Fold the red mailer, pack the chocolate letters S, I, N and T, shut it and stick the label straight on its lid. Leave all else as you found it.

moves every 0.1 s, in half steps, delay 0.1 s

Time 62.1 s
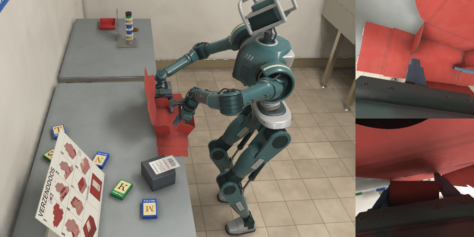C538 R489794637506551414600501508085e544747730 L509778590456589514493480598000e556693523

R507524506505498507500e507502506 L568532418504494531500e628584411
L563536422502494532500e634578430
R505526507505498507496 L553540433500494530500e619564453
R504526505507500506500 L540554449498494531500
R505526507 L529568466496494532500
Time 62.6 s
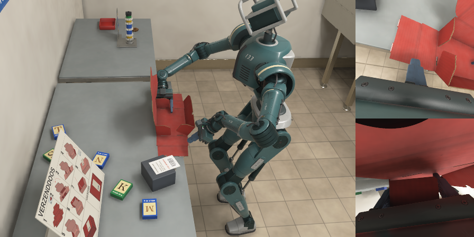C538 R490794637506550414600502508081e545747730 L526787571433573513493477597000e587712503

L521572478494494533500
L514566486495494530500
L494546492497496525500
L472526496497496519500
L455510495497498514500e471516514
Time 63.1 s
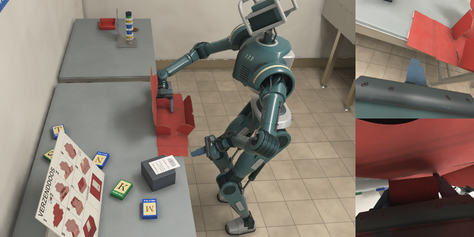C538 R490794637505551414600502507081e545747731 L529803566416554507494479598000e591726504

L449500493499498509500e472504511
L463486489502498506500
L482472488506498504510
L494450492521498509508
L495428504538496513518
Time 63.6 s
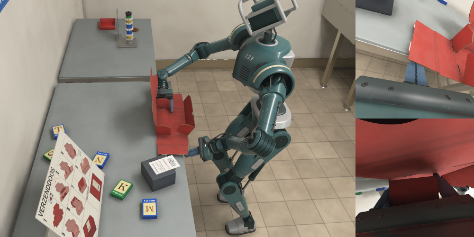C538 R490794637505551414600502507081e545747731 L520799564412548507494476597005e588727505

L493422514548492517500
L489426522551490520527e519492494
L488436529553488524500e497508503
L487446538554484526525
L491464547550482523500
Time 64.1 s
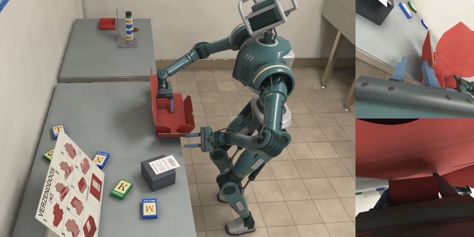C538 R490794638505551414600502507081e545747731 L518781569405526515495436577039e595724503

L493480552543480521520
L492494559534480519500
L490502565521482515510e438576560
L488506570507482512500e438576571
L483506570496482510497e441572578
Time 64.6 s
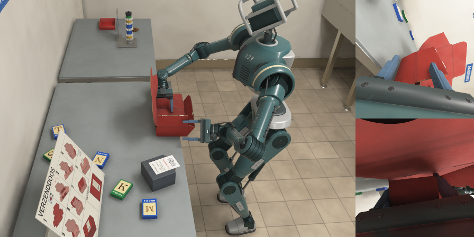C538 R490794638505551414600502507081e545747731 L516777583400506504497415553070e583740513

L478510557488486507500e455554568
L468514539484492504500e465532551
L456514520487496501500e474512530
L447510509491498499500e476498516
L446506500493500499500
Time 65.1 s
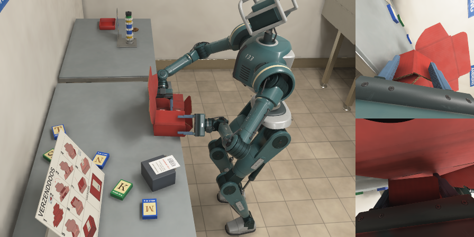C538 R489794638504551414600502506081e545747731 L509779594400499494497420559067e572752528

L455504497
R508526503 L471504497
hold
hold
hold
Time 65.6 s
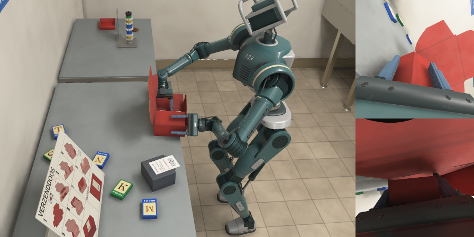C538 R489794638504551414600502506081e545747731 L502779594400500494497421561067e569751529

L494504502486504497491
L493502505474510494483
L494502507467512492500
L497504503467512492487e488474487
L496506502466510490500
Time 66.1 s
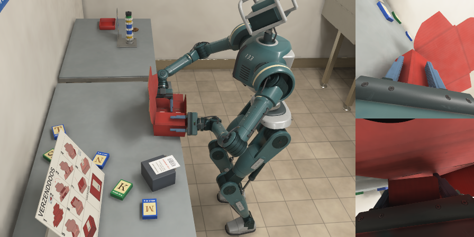C538 R489794638504551414600502506081e545747731 L502779595400503500498432573047e568748528

L496506502468508489496
L498506501474506489500
L498506501479506487500
L498510501481508484500
L496514502478510479497
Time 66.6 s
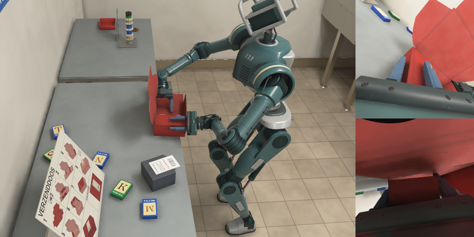C538 R489794638504551414600502506081e545747731 L501779596401513505498451587041e566743525

L494520502473514466500e484452483
L494526500469518450500e476436484
L494528502466518445500e468430491
L494530502466516445500e463434504
L492530501469512450500
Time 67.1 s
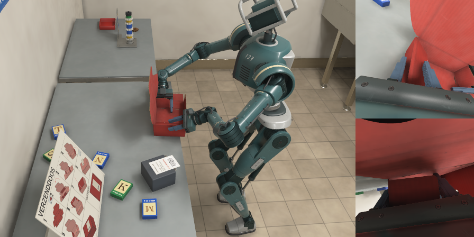C538 R489794638504551414600502506081e545747731 L500783597413548511498475597038e561731522

L485526495473506459500
L474524494476504469500
L461520494480502473500
L459514495485500480500
L464508495490500487500
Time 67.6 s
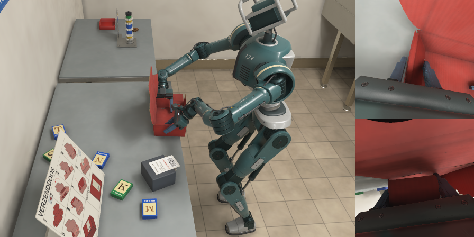C538 R490794638504551414600502506081e545747731 L494789596432574502499497600038e552720528

L477506492
L489504489498498496468
L496502491499498498500
L496502491e499490498
L498502490e501494497
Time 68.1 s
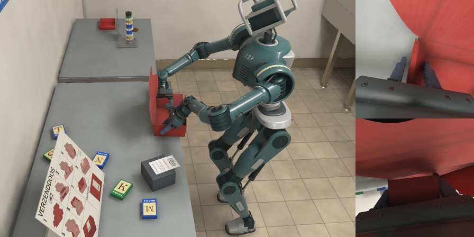C538 R489794638504551414600502506081e545747731 L491790595436577500499500600039e549718531

L499502492
hold
hold
hold
hold
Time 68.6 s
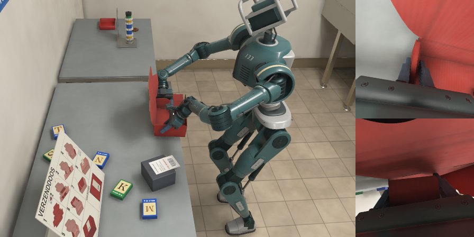C538 R490794637504551414600502507081e545747731 L491789594436577501499498600016e550717530

L497506499
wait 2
L498512501
L498518501
L498526501
L498532501
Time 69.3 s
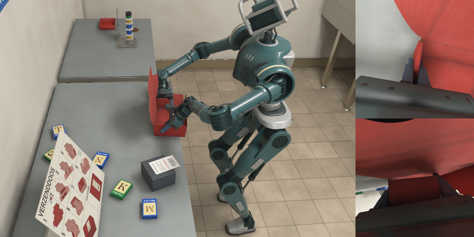C538 R490794637504551414600503507081e545747731 L491789594436577499499500600009e550717530

L498536501
L498540501
L498538501501500497506
L500536500
hold
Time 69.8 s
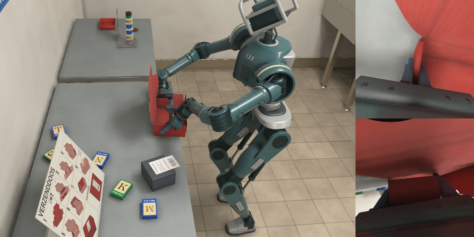C538 R490794637504551414600503507081e545747731 L490791594435576499499500600010e550719530

hold
hold
hold
hold
R500512511506502504519
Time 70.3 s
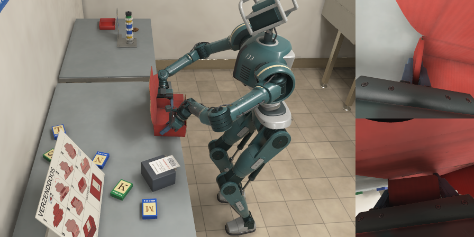C538 R490794637504551414600503507081e545747731 L491792594436577499499500600009e550719530

R496498517506506504500
R491478525504508505500
R489460532502508504500
R494452554
R500450569501502502460
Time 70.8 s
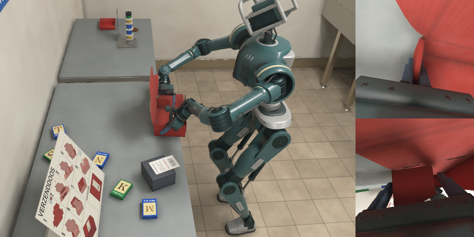C538 R489788643499553415600504501100e547744736 L491792594436577499499500600009e550719530

R510456567503492507460
R521462556504482516460
R534468540509472527460
R544474527511462537460
R548474522513456542460e518468527
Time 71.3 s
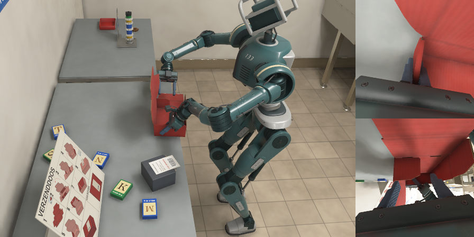C538 R495777658502557418597519515065e554736748 L491792594436577499499500600009e550719530

R550476523514454544460e518464527
R554478521514454544460
R554482517513454542460
R557490511513456542466
R559498508513456542500
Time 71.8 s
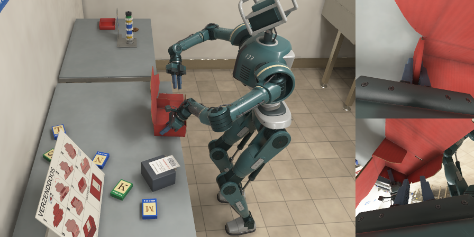C538 R509771663507569428568549554020e559728755 L491792594436577499499500600009e550719530

R562506505513454542500
R562508503513456542500
R552512500511462537500
R539520501510468530500
R519544499507474523500
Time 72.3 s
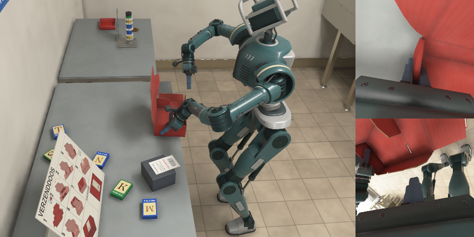C538 R525772664504579439522559578000e566723759 L491792594436577499499500600009e550719530

R504564498506480519500
R490568497504484516500
R483560496505488511500
R468542496504494505500
R455524495507498501500
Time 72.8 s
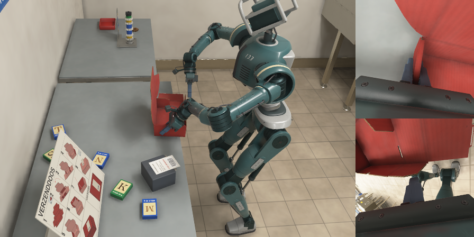C538 R524787664500583444500556583000e565728758 L491792594436577499499500600009e550719530

R442518496513500501500
R437518493520500501500e447518461
R439516477524500501500
R441508457529500501500
R452502440529500501500
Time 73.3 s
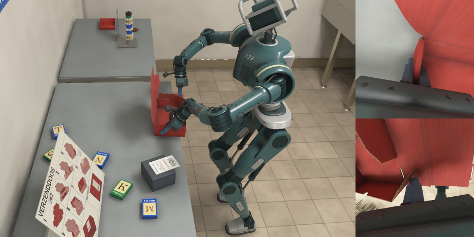C538 R510791660500590457499543590000e554733749 L491792594436577499499500600009e550719530

R463496431527502502500
R485494433524502501500
R509492438520500501500
R533494448513500499500
R548496454506500500500
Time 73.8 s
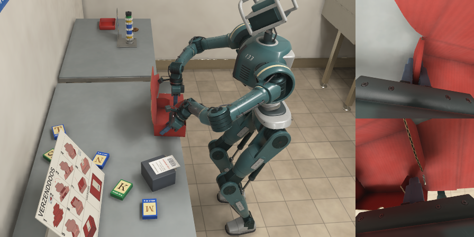C538 R507789643500597477500523597000e536737728 L491792594436577499499500600009e550719530

R546498464e489502479
R533498476
R507488495
R484472513 L499524498501498502500
R461444531493500499500
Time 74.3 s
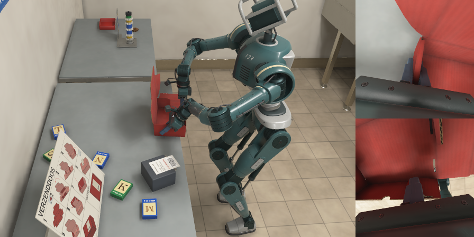C538 R515787637500598479500521598000e534737722 L491792594436577500500500600009e550719530

R450428542487500499500
R459434538485500500500
R474454526488500498500
R486476512493500499500
R493494503
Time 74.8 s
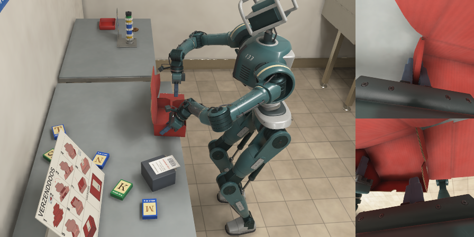C538 R506772646500595469500531595000e536731731 L491792594436577500500500600009e550719530

hold
hold
hold
hold
R497504499
R496504500
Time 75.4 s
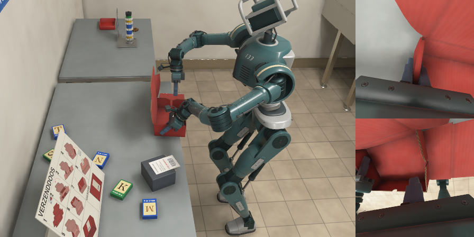C538 R506771646500595469500531595000e536730732 L491792594436577500500500600009e550719530

hold
hold
hold
R504508509501502508500
R511514521502506521500
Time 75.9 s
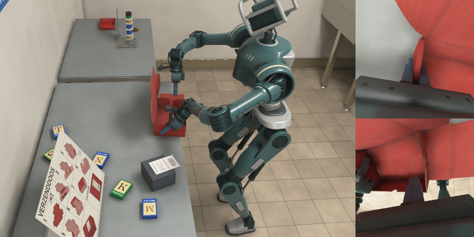C538 R506772646499595469500531595000e536730732 L491792594436577500500500600009e550719530

R522526538504510537500
R528534553505516550500
R533538560505518554500
R532534558504516557500
R531530554503516555500
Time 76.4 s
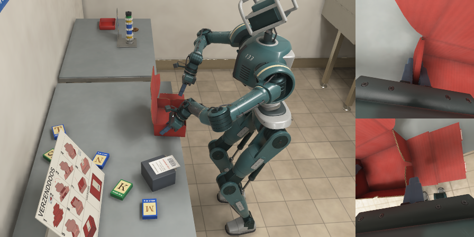C538 R513779658460588475500527596000e548732745 L491792594436577500500500600009e550719530

R528528551504516552500
R526530552505516550500
R525536550505514550500
R526546548506512545500
R529562538505508534500e539530501
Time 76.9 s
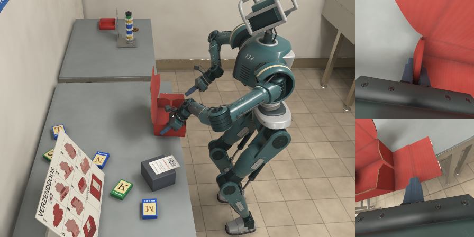C538 R522788672423562486502524597000e566738754 L491792594436577500500500600009e550719530

R525570529505506524500e525532492
R508558519504504516500
R489540511504502509500
R461520505
R443506504
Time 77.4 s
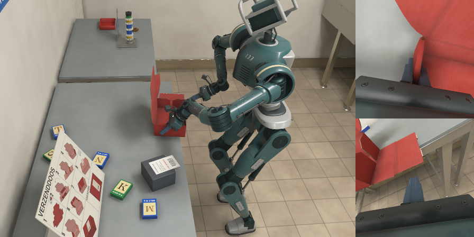C538 R525802678413549491502521598000e573745753 L491792594436577500500500600009e550719530

R449494508
R468484511498500501510
R486466508488500503507
R493446503475502508512
R494432492461506511500
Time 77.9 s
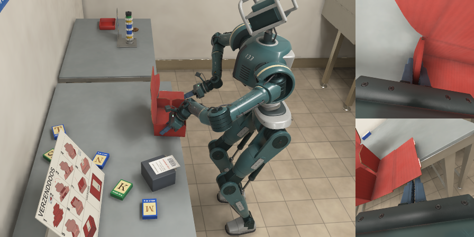C538 R516797680412547489502526596005e571741755 L490792594436577500500500600009e550719530

R492424480450508516518e509480511
R488426475444512521500e502494504
R486436471444514523523
R489454461446518522500
R493470451453520522522
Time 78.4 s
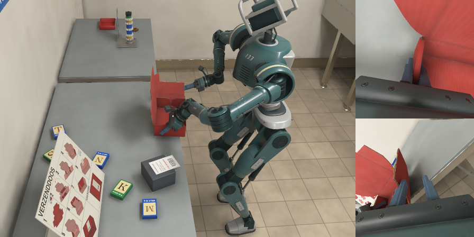C538 R514779674405525481502566575040e573738757 L490792594436577500499499600009e550719530

R494486444460520519500
R493498440470518517517
R492506434482518514500
R489508425492516512500e480578404
R482512430508514510500e475560408 L501522502
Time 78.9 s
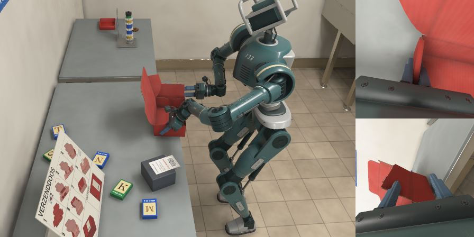C538 R513776660400505494501586552069e571759741 L490792594437577500499499600009e550719530

R474512442518510506500
R465516456519506503500
R454516473515502500497
R454514488512500497500
R460510497509500496500
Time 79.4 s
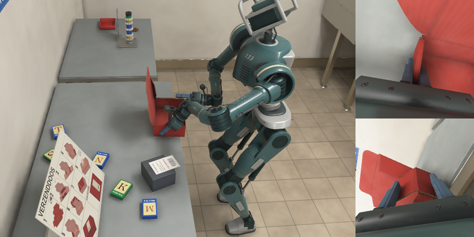C538 R506778649400499502500581559069e566769724 L490792593437577498497501600009e549719531

R474508500
R487506501
hold
hold
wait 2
R492506497514494497493
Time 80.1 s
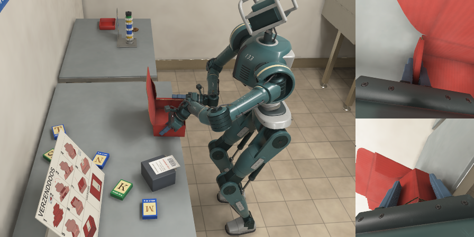C538 R502778649400500502501579561066e564768723 L490792593437577498497501600009e549719531

R487506495524490495485e481484512
R485506495530488494500
R484504493532488493494
R490504496527492493500
R492504497523494493496
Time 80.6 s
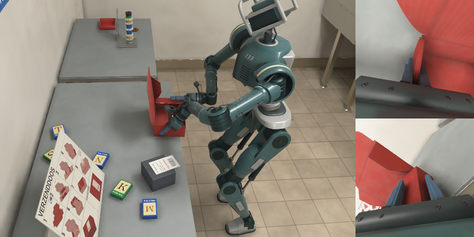C538 R500778648400503494498565576048e561765726 L490792593437577498497501600009e549719531

R495506498523494493500
R495506498525492492496
R497508497521494489500
R497508497519494488500
R497512497522490480500
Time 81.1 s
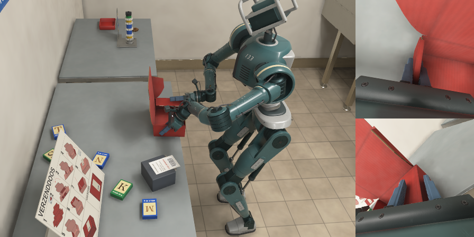C538 R499779647401511491498551586041e559763728 L490792593437577498497501600009e549719531

R495516498527486472497e479472517
R495522498531484459500e470464517
R494528496534482451500e463464511
R496530495534482447500e460466501
R497532497534484447500e457468490
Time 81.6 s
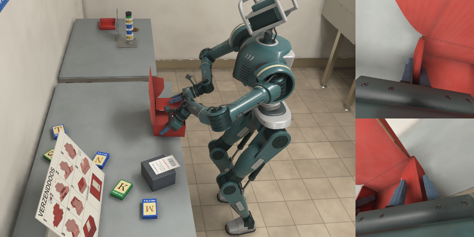C538 R498782647411542486498528596038e553756730 L490792593437577498497501600009e549719531

R492530501533490454500
R483530505531494464500
R467526505524496473500
R456518503517498478500
R454512504513500484500
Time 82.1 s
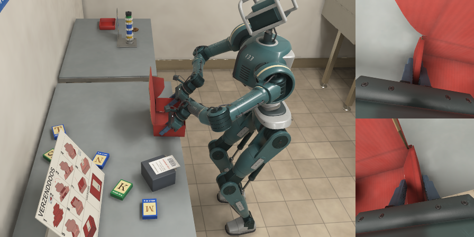C538 R494788646430571494497505600038e544750726 L490792593437577498497501600009e549719531

R460508503510500487500
R476506505
R490504508501500497469
R498504512
R497502510
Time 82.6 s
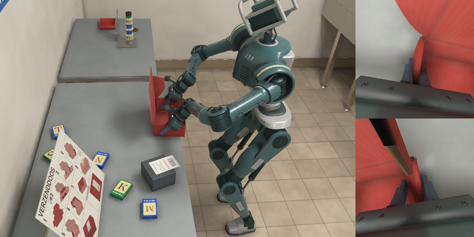C538 R487789647436577497496500600030e540748723 L490792593437577499498500600009e549719531

R497502508
R497502510
hold
L503522503
hold
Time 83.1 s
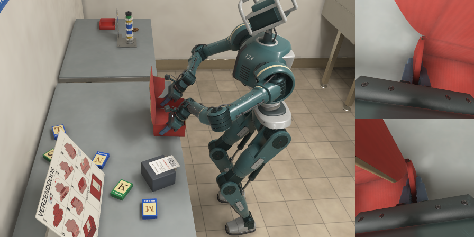C538 R487789649436577498497501600009e541748725 L490792593437577498498501600009e549719531

R498504496500500500497
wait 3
R498512496
R498518496
R498526496
R498532496e501504497
R499536498502498499500
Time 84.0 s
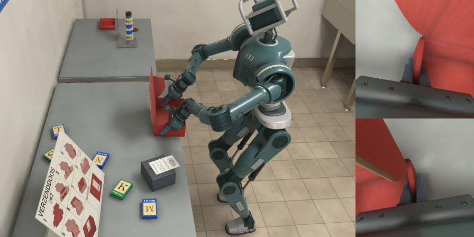C538 R487789649436577498498501600009e541748724 L490792593437577498498500600009e549719531

R501540497502498499507
R501542497
R501540497
hold
hold
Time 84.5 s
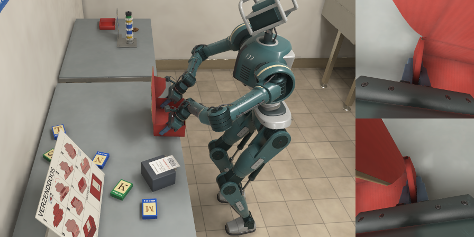C538 R487791649436577498498501600010e541748724 L490792593437577498498500600009e549719531

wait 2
R498518496 L503514503
R497510497 L503506503
R485508495500496500500 L496504502501498502500
R472508494501492502500 L489504500502496504500
R461508494501492502500 L481504501502494504500
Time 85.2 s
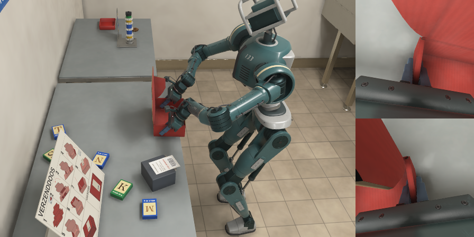C538 R486791649436577497496500600009e541748724 L490792593437578497496501600009e549719531

R456508494501492502500 L477504503502494504500e489498515
R459510495501492502500 L477504503502494504500e489498515
R465508495501492502525 L482504503502496504500e494504511
R479506496 L489506505
R490504497 L495510504
